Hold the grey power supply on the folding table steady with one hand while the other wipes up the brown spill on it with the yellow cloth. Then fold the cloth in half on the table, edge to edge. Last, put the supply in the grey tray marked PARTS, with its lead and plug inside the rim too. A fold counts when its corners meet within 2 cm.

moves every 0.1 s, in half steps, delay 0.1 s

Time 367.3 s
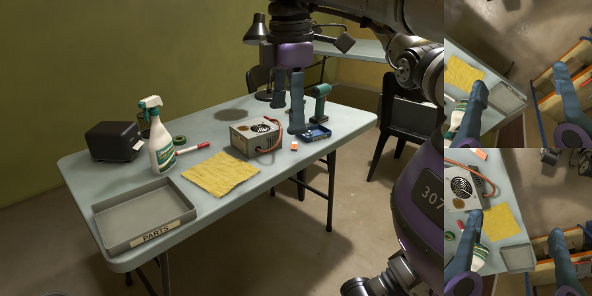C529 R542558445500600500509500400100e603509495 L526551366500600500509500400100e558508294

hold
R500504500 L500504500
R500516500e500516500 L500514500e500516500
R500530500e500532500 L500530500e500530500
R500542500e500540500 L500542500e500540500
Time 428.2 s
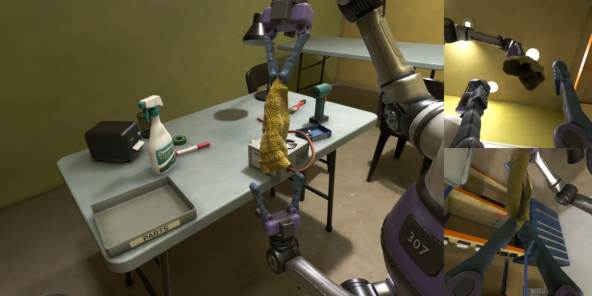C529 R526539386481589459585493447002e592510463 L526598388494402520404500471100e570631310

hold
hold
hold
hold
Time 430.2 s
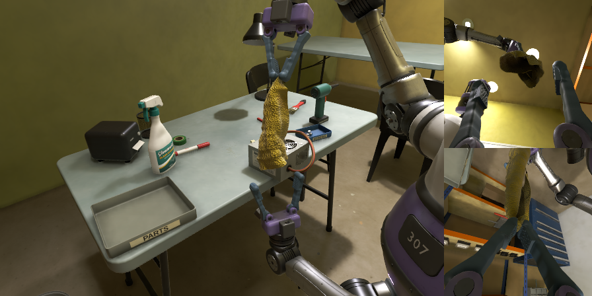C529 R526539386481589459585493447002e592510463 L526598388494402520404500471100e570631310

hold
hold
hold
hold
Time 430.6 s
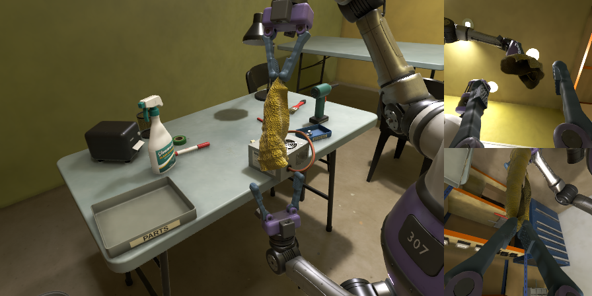C529 R526539386481589459585493447002e592510463 L526598388494402520404500471100e570631310

hold
hold
hold
hold
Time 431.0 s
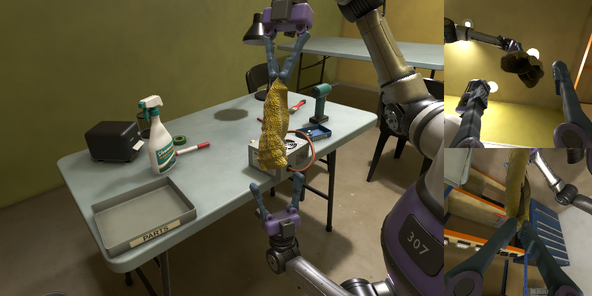C529 R526539386481589459585493447002e592510463 L526598388494402520404500471100e570631310

hold
hold
hold
hold
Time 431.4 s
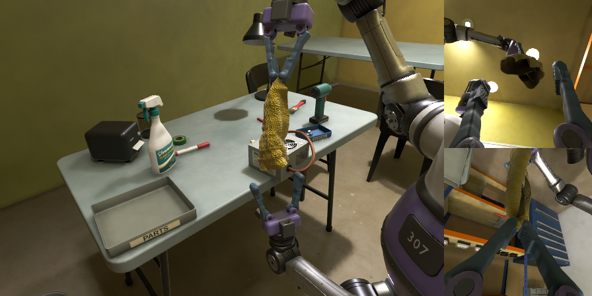C529 R526539386481589459585493447002e592510463 L526598388494402520404500471100e570631310

hold
hold
hold
hold
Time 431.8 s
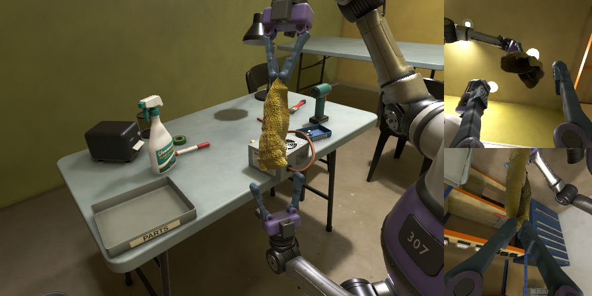C529 R526539386481589459585493447002e592510463 L526598388494402520404500471100e570631310

hold
hold
hold
hold
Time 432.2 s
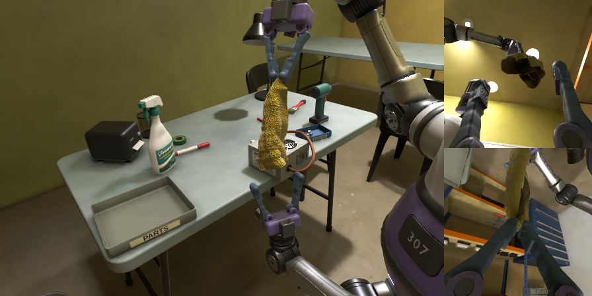C529 R526539386481589459585493447002e592510463 L526598388494402520404500471100e570631310

hold
hold
hold
hold
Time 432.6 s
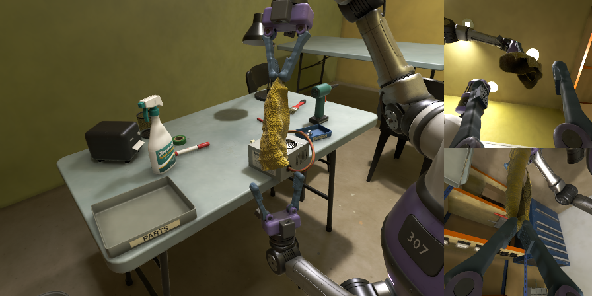C529 R526539386481589459585493447002e592510463 L526598388494402520404500471100e570631310

hold
hold
hold
L507492491500504500460
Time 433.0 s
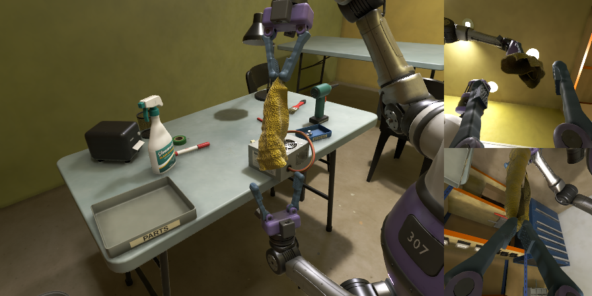C529 R526539386481589459585493447002e592510463 L526598388494402520404500471100e570631310

L512484481500510500460
L512482477502514502460
L512482477502514502460
L512480479502514500460
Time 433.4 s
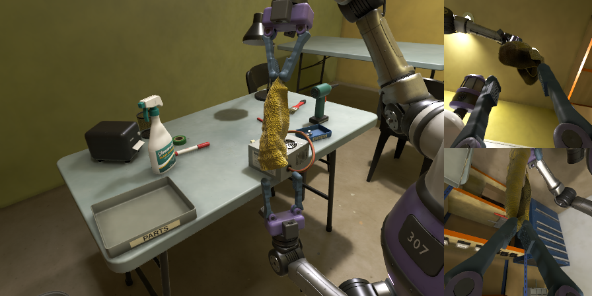C529 R526539386481589459585493447002e592510463 L528594384496402519402500478053e569631305

L510476481502514500476
L509472487
L505468493
L502468498
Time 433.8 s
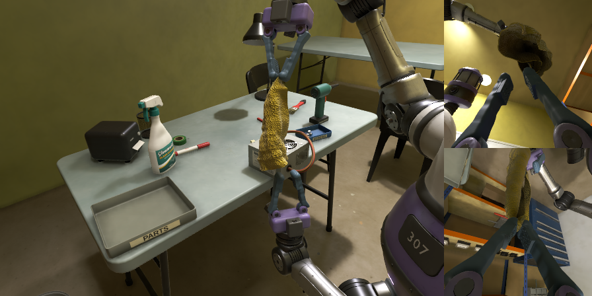C529 R526539386481589459585493447002e592510463 L531589380497402519401500486018e567631299

L500468502
L498468502
L500466502
L500468502
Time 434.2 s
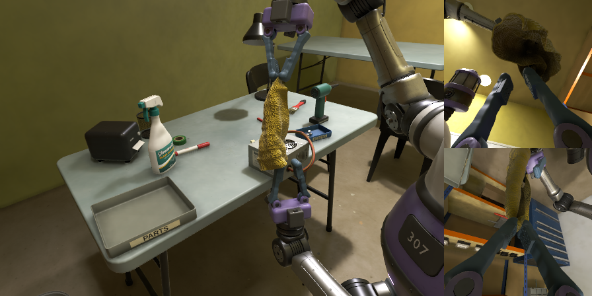C529 R526539386481589459585493447002e592510463 L531582381497402519401500485018e566629298

L500470502
L498482502
hold
hold
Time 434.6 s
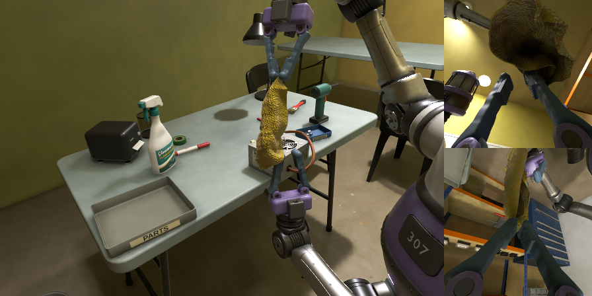C529 R526539386481589459585493447002e592510463 L530576381497402519401500485018e565628297

hold
hold
hold
hold
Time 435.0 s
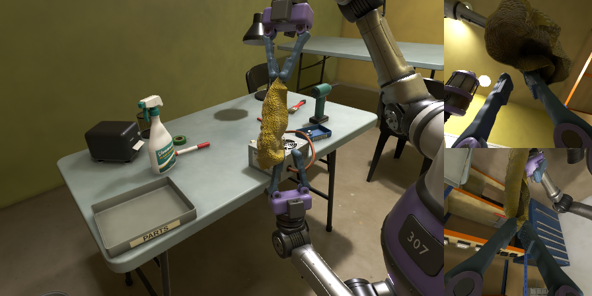C529 R526539386481589459585493447002e592510463 L530576381497402519401500485018e565628298

L500508500
L498516502
L496518502
L496518502
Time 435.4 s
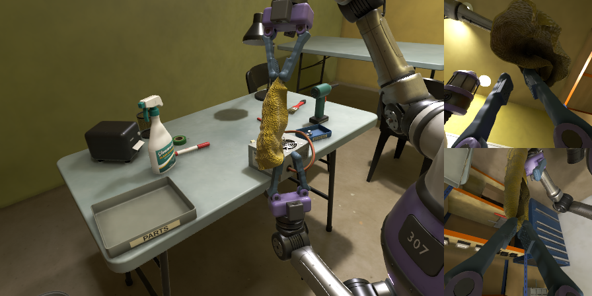C529 R526539386481589459585493447002e592510463 L530579381497402519401500485018e565628298

L498520502
L498518502
L498510500
hold
